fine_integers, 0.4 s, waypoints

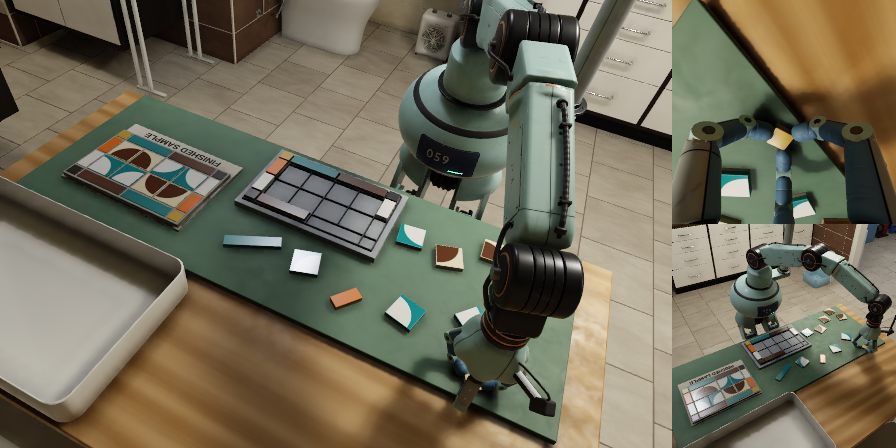R 638 186 863, 0 0 -100, 37 -93 0, 23, tips 0 -21 132, 16 9 132, -17 10 132. Base. Camera 1034 91 1516, -65 -23 -72, -42 90 9
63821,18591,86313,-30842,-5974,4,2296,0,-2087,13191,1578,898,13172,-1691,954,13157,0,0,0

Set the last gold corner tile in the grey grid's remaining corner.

63776,18593,87152,-30842,-5974,3,823,0,-1645,12976,992,571,12806,-1027,619,12775,-2,-19,0
